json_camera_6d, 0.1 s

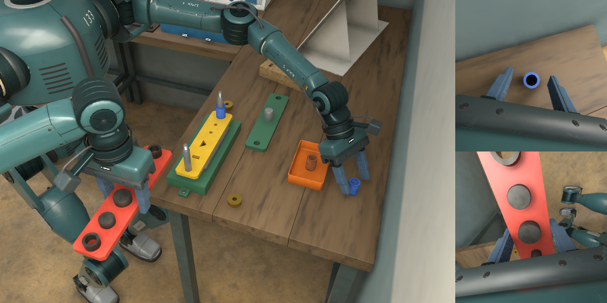R -173 83 709, 1 70 72, -93 -25 25, 58. L 295 69 957, 35 89 29, -78 45 -44, 60. Base. Camera 765, -2 -71 -70
{"right": {"position": [-0.173, 0.083, 0.709], "rotation": [-0.355, 0.673, -0.649, -0.935, -0.249, 0.253], "gripper": 0.058}, "left": {"position": [0.295, 0.069, 0.957], "rotation": [0.519, 0.070, -0.852, -0.779, 0.449, -0.437], "gripper": 0.060}, "base": [0.000, 0.000, 0.000]}

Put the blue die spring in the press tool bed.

{"right": {"position": [-0.173, 0.079, 0.706], "rotation": [-0.355, 0.673, -0.649, -0.935, -0.248, 0.254], "gripper": 0.046}, "left": {"position": [0.295, 0.078, 0.965], "rotation": [0.518, 0.067, -0.853, -0.779, 0.449, -0.438], "gripper": 0.060}, "base": [0.000, 0.000, 0.000]}
